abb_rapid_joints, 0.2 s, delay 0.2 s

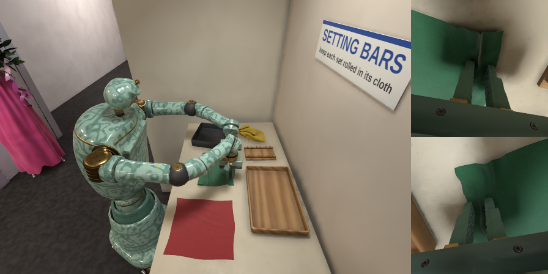R joints 97 9 -85 57 118 -109 -5, 627 -64 13, 0 0 -100, -100 2 0, 16. L joints 102 8 -95 54 -120 103 103, 636 74 13, 0 0 -100, 100 -1 0, 16. Torso joints 226. Base. Camera 577 -815 786, -7 82 -57, 100 5 -5
T_ROB_R: MoveAbsJ [97.3,8.5,-85.1,56.8,118.4,-109.4,-5.3], vmax, fine, tool0;
T_ROB_R: g_MoveTo 16.0;
T_ROB_L: MoveAbsJ [101.9,8.4,-94.8,53.8,-119.8,103.0,102.8], vmax, fine, tool0;
T_ROB_L: g_MoveTo 16.0;
Set_torso [225.7];
Set_base [0.0,0.0,0.0];

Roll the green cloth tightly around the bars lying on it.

T_ROB_R: MoveAbsJ [97.2,8.8,-85.3,57.5,118.7,-109.7,-4.8], vmax, fine, tool0;
T_ROB_R: g_MoveTo 11.6;
T_ROB_L: MoveAbsJ [101.8,8.8,-94.8,54.5,-119.6,103.2,103.0], vmax, fine, tool0;
T_ROB_L: g_MoveTo 11.7;
Set_base [0.1,0.0,0.0];
